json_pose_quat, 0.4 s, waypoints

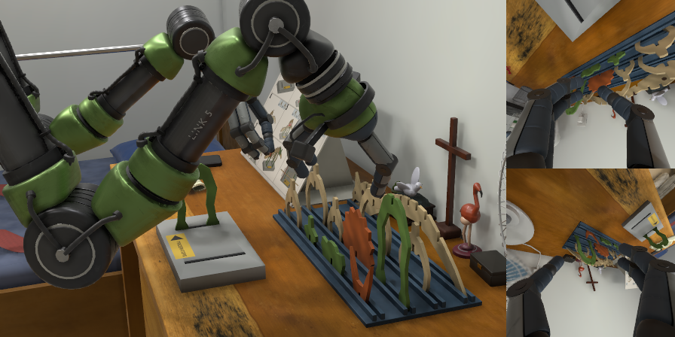R 537 -297 292, 22 46 -86, -68 70 20, 80, tips 0 -49 145, 12 48 147, -12 48 147. L 553 94 217, 28 -37 -89, 68 73 -9, 20, tips 0 19 145, 12 -18 147, -12 -18 147. Base. Camera 205 -1095 593, 25 91 -32, 96 -28 -4
{"right": {"position": [0.537, -0.297, 0.292], "rotation": [0.193, -0.337, 0.903, 0.184], "gripper": 0.080, "thumb": [0.000, -0.049, 0.145], "index": [0.012, 0.048, 0.147], "middle": [-0.012, 0.048, 0.147]}, "left": {"position": [0.553, 0.094, 0.217], "rotation": [0.203, 0.348, 0.907, -0.127], "gripper": 0.020, "thumb": [0.000, 0.019, 0.145], "index": [0.012, -0.018, 0.147], "middle": [-0.012, -0.018, 0.147]}, "base": [0.000, 0.000, 0.000]}

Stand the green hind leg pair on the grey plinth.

{"right": {"rotation": [0.193, -0.337, 0.903, 0.185], "thumb": [0.000, -0.049, 0.146]}, "left": {"position": [0.641, -0.039, 0.218], "rotation": [0.226, 0.561, 0.768, -0.209]}}
